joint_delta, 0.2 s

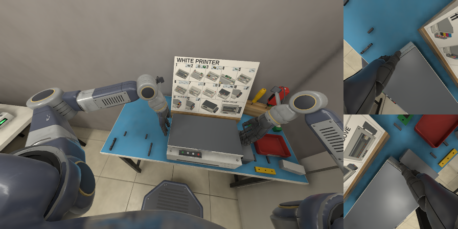R joints 74 72 -79 103 96 -94 118, 409 -228 980, 0 87 -50, 0 -50 -87, 29, tips 56 104 74, 27 140 101, 5 155 100, -18 145 98, -39 120 89. L joints 41 81 -87 109 92 -74 157, 407 13 978, 0 -87 -50, 0 -50 87, 27, tips 55 -104 75, 26 -139 102, 5 -153 102, -18 -145 97, -39 -121 88. Torso joints 576. Base. Camera 107 10 1429, 59 9 -80, 15 -99 0

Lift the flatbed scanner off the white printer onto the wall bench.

R484498499514494507529500t499500500i500503496m500500500r500499501l500502497 L469502502492492502524501t500500500i500498497m500500500r500500500l499498497 B500500500
